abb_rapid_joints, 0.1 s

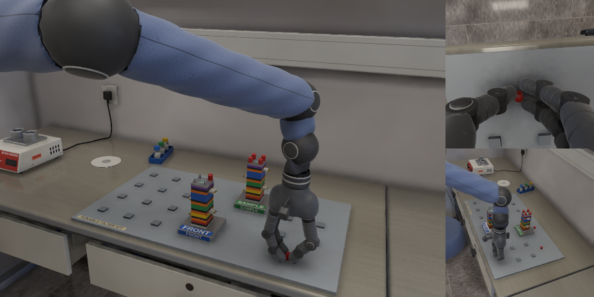R joints 106 70 -128 74 -70 12 -14, 690 -816 34, 0 1 -100, -29 96 1, 4, tips 0 -16 177, 15 9 177, -15 12 178. Torso joints 672. Base. Camera 77 -1228 552, 65 68 -34, 73 -68 2
MoveAbsJ [106.0,70.3,-127.8,73.5,-69.6,11.8,-13.6], vmax, fine, tool0;
g_MoveTo 4.1;
Set_thumb [0.0,-15.9,176.9];
Set_index [15.2,9.0,177.1];
Set_middle [-15.2,12.4,178.4];
Set_torso [672.3];
Set_base [0.0,0.0,0.0];

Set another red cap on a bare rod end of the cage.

MoveAbsJ [108.5,71.4,-126.8,75.9,-72.7,10.8,-12.9], vmax, fine, tool0;
g_MoveTo 0.0;
Set_thumb [0.0,-12.3,176.1];
Set_index [15.2,8.6,177.1];
Set_middle [-15.2,9.5,177.6];
